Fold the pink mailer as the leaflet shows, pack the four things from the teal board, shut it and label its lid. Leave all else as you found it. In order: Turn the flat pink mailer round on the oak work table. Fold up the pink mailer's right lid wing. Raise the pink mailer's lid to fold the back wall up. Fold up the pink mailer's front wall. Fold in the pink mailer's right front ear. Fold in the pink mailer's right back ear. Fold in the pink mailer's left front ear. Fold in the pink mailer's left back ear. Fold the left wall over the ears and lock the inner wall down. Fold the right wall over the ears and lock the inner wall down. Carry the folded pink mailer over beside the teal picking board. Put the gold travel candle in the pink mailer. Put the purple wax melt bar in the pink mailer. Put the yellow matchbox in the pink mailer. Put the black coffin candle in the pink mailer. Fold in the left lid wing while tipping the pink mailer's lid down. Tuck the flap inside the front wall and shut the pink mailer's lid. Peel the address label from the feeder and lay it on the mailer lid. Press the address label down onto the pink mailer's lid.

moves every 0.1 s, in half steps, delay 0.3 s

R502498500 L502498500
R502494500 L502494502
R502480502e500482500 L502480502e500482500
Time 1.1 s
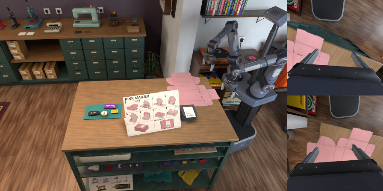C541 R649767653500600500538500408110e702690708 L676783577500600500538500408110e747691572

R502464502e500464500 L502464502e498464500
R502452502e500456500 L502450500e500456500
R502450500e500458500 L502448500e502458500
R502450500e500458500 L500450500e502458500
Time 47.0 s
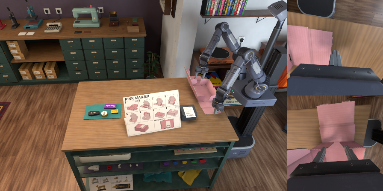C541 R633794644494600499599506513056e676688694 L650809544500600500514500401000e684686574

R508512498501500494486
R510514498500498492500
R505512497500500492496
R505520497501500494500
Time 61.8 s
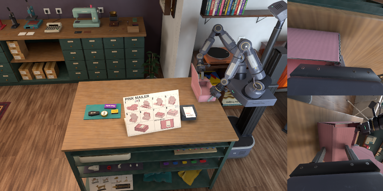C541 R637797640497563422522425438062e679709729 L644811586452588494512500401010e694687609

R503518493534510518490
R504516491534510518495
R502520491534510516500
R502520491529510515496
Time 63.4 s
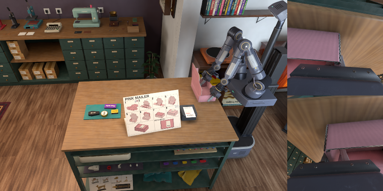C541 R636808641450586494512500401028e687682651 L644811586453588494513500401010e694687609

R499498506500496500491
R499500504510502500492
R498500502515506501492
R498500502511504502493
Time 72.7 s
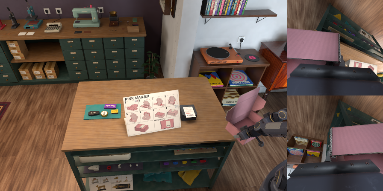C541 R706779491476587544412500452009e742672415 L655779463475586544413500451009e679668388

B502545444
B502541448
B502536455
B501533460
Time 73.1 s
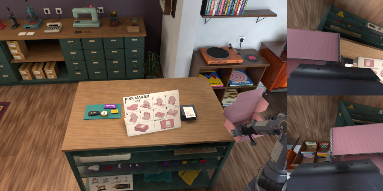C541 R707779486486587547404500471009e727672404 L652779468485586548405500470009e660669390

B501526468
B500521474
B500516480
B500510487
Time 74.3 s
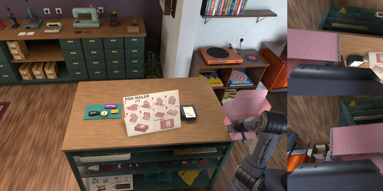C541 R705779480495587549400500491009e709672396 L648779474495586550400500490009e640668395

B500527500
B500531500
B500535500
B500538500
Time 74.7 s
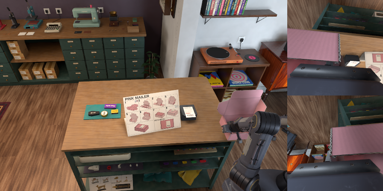C541 R697779479495587549400500491009e700672395 L639779473495586550401500490009e632668394

B500541500
B500545500
B500548501
B500551501
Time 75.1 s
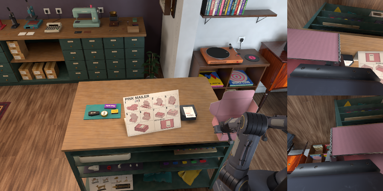C541 R682779478495587549400500491009e685672394 L625779472495586550401500490009e617668393

B500554500
B500556500
B500560500
B500561501
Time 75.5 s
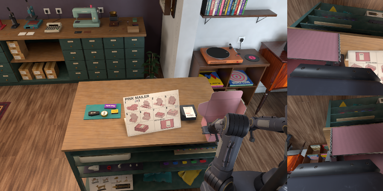C541 R662779476495587549400500490009e665672392 L604779470494586550401500490009e596668391

B500563501
B500565500
B500568500
B500569501
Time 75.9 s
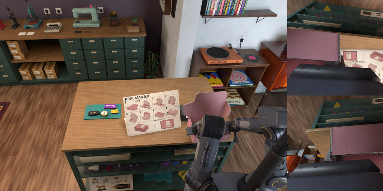C541 R636779473495587549400500490009e640672389 L579779468495586550401500490009e571668389

B500571501
B500572500
B500573500
B500574501
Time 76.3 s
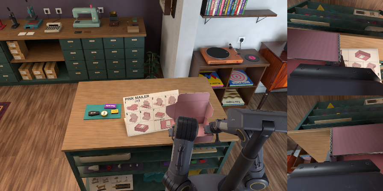C541 R607779471495587549400500490009e611672387 L550779465494586550401500489009e542668386

B500576501
B500576500
B500576500
B500577501
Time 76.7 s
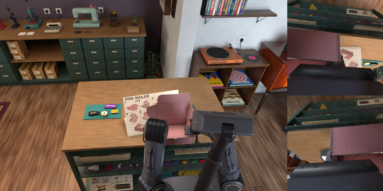C541 R575779468495587549400500490009e579672383 L518779461494586550401500489009e510668382

B500578501
B500578500
B500578500
B500576501
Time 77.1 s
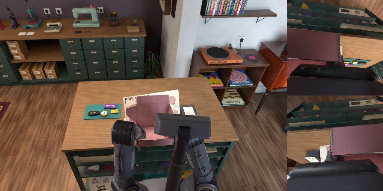C541 R542779464495587549401500490009e546672380 L485779458494586550401500489009e478668379

B500574501
B500573500
B500572500
B500572500
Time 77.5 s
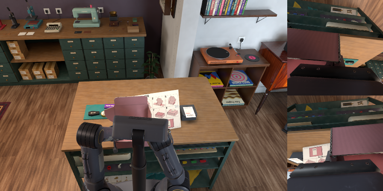C541 R508779461495587549401500490009e513672377 L451779455494586550401500489009e444668376

B500570501
B500568501
B500567501
B500565500
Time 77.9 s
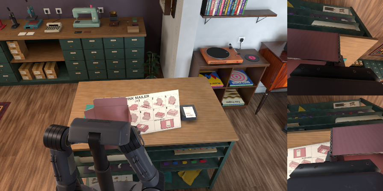C541 R477779458495587549401500490009e481672374 L420779451494586550401500489009e413668372

B500562500
B500560500
B500558500
B500554501
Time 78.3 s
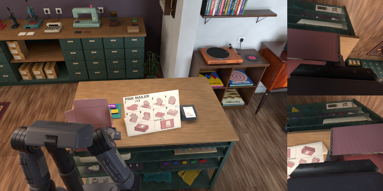C541 R448779455495587549401500490009e453672371 L391779448494586550401500489009e384668369

B500552501
B500549500
B500546500
B500542500
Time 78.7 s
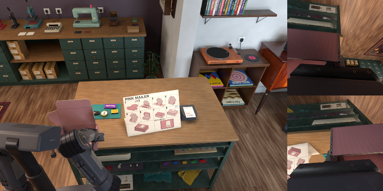C541 R423779452495587549401500489009e428672368 L366779446494586550401500489009e360668367

B500540500
B500536500
B500532501
B500528501
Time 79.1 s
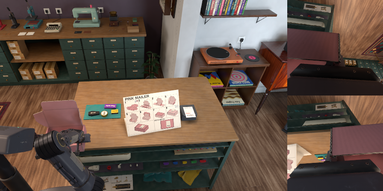C541 R403779450495587549401500489009e408672366 L346779444494586550401500489009e340668365

B500524500
B500521500
B500517500
B500514500
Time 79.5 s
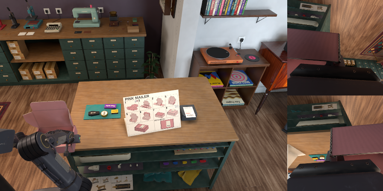C541 R389779449495587549401500489009e394672365 L332779442494586550401500488009e325668363

B500510500
B500505500
hold
hold
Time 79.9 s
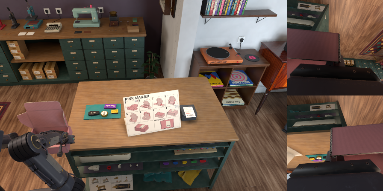C541 R381779448495587549401500489009e386672364 L324779441494586550401500488009e318668362

R502498498500500500500 L502498498500500500500 B500501499
B500504496
B501509490
B502514483
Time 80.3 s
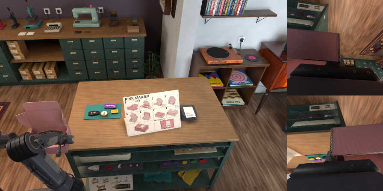C541 R380779448495587549401500489009e385672364 L323779441494586550401500488009e316668362

B504520475
B505525469
B505530463
B506534458
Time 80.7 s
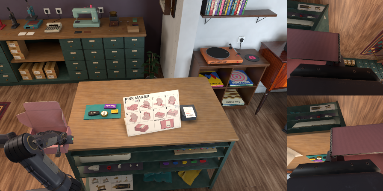C541 R380779447496587549400500492009e382672363 L323779442496587550400500491009e313668363

B507539452
B508543446
B509547441
B510552435
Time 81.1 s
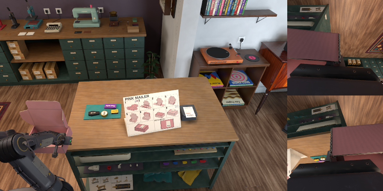C541 R380779446501587549400500503009e372672362 L322779447501587550400500502009e304668370

B511555432
B512558428
B512560425
B513564421
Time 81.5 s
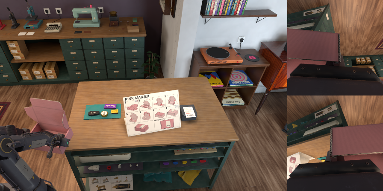C541 R378779444510587548402500520009e357672363 L322779455510587549402500520009e291668383

B514566419
B515567416
R500500500 B515568415
B514568416
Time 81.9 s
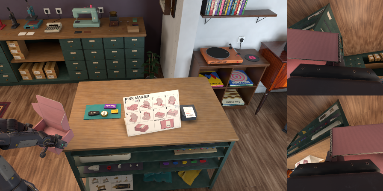C541 R376779442521587545409500542009e337672368 L324779466520587546409500541009e277668402

B515569414
B515568414
B515569414
B514566418
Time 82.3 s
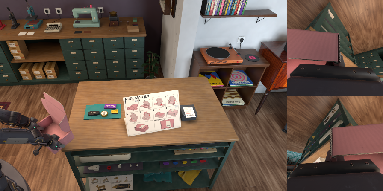C541 R374779441531587538422500563009e317672378 L329779477531587539422500563009e267668426

B514566418
B513563422
B513561425
B512558428
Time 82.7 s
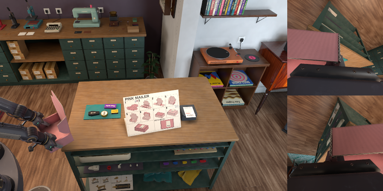C541 R370779440540587529441500581009e300672394 L336779486540587530441500580009e264668453

B511555431
B510553434
B509548440
B509545445
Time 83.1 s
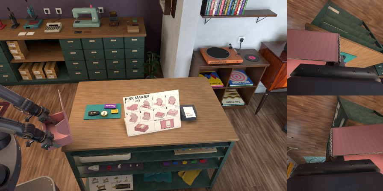C541 R368779440546587519461500592009e289672411 L345779493546587520460500592009e267668477

B508541450
B507536456
B505529463
B504525469
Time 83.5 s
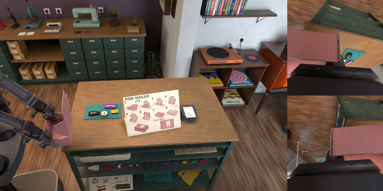C541 R365779440548587511478500598009e283672426 L352779497549587511478500597009e273668495

B503520474
B502515481
B501510488
hold
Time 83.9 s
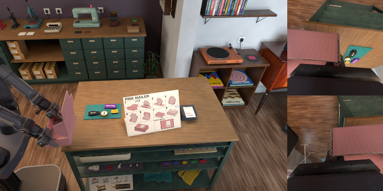C541 R364779441549587505490500599009e280672436 L358779498550587505489500599009e279668506

hold
hold
hold
hold
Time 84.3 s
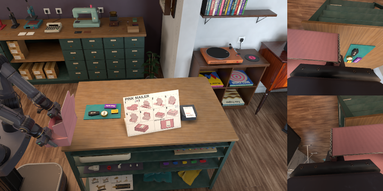C541 R364779441549587503494500600009e279672440 L360779499550587503493500600009e281668509

hold
B500503500
B501509500
B503517501
B504525501
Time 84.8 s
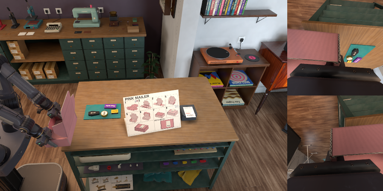C541 R364779441549587503494500600009e280672440 L360779498550587503493500600009e281668509

B505532501
B506539501
B507544502
B508550502
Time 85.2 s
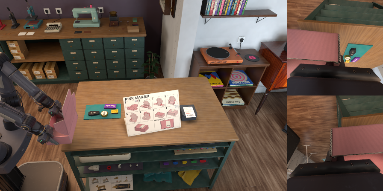C541 R364779447549587503494500600009e280672447 L360779505550587504493500600009e282668516

B508555502
B509560502
B510565503
B510566503
